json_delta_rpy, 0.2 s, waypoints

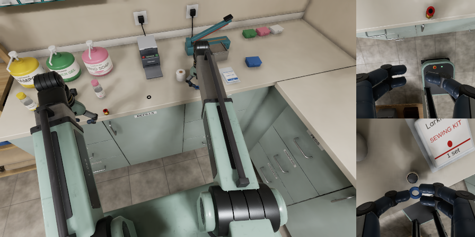R 675 -300 31, -1 -1 -100, -46 -89 2, 14, tips 0 -17 130, 12 13 130, -12 14 130. L 510 254 133, 9 3 -100, -16 -99 -5, 30, tips 0 24 129, 12 -23 130, -12 -23 131. Camera 29 -18 746, 54 -14 -83, -26 -97 0

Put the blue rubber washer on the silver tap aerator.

{"right": {"position": {"x": 14.5, "y": -3.9, "z": -5.0}, "rotation": {"roll": -0.1, "pitch": -0.1, "yaw": 0.0}, "grip": 0.00, "thumb": {"thumb_x": 0.0, "thumb_y": 2.2, "thumb_z": -1.0}, "index": {"index_x": 0.0, "index_y": -1.6, "index_z": -0.9}, "middle": {"middle_x": 0.0, "middle_y": -1.8, "middle_z": -0.6}}, "left": {"position": {"x": 0.0, "y": 0.1, "z": 0.8}, "rotation": {"roll": -0.1, "pitch": -0.7, "yaw": -0.7}, "thumb": {"thumb_x": 0.0, "thumb_y": 0.2, "thumb_z": 0.0}, "index": {"index_x": 0.0, "index_y": -0.1, "index_z": -0.1}, "middle": {"middle_x": 0.0, "middle_y": -0.1, "middle_z": -0.1}}}
